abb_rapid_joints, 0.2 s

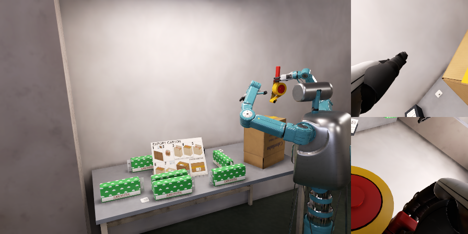R joints 130 73 -62 104 80 -69 -59, 488 -417 1460, 87 -47 -15, 47 88 0, 16, tips 15 30 124, 24 62 126, 6 62 125. L joints 108 17 -55 90 70 -89 34, 528 4 1281, 17 -12 -98, -80 56 -21, 31, tips 56 -104 74, 27 -145 95, 4 -154 102. Torso joints 305. Base. Camera -375 1602 1607, 71 -67 -21, -69 -72 -5
T_ROB_R: MoveAbsJ [130.1,73.4,-62.2,103.7,80.3,-68.9,-59.2], vmax, fine, tool0;
T_ROB_R: g_MoveTo 16.1;
T_ROB_R: Set_thumb [15.4,30.5,124.3];
T_ROB_R: Set_index [24.1,61.7,125.7];
T_ROB_R: Set_middle [6.3,61.6,124.7];
T_ROB_L: MoveAbsJ [107.8,17.3,-54.6,89.5,70.3,-88.8,33.6], vmax, fine, tool0;
T_ROB_L: g_MoveTo 30.6;
T_ROB_L: Set_thumb [55.6,-103.8,74.1];
T_ROB_L: Set_index [27.0,-145.2,95.2];
T_ROB_L: Set_middle [4.3,-153.7,101.6];
Set_torso [305.5];
Set_base [0.0,0.0,0.0];

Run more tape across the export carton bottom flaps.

T_ROB_R: MoveAbsJ [130.3,73.3,-62.2,103.6,80.3,-69.2,-59.3], vmax, fine, tool0;
T_ROB_R: g_MoveTo 1.2;
T_ROB_R: Set_thumb [15.1,55.5,114.6];
T_ROB_R: Set_index [22.1,47.9,120.7];
T_ROB_R: Set_middle [5.9,52.1,120.7];
T_ROB_L: MoveAbsJ [107.8,17.3,-54.6,89.6,70.4,-88.8,33.6], vmax, fine, tool0;
T_ROB_L: Set_thumb [55.7,-103.7,74.1];
T_ROB_L: Set_index [26.9,-144.7,95.9];
Set_base [-11.3,19.7,-0.9];
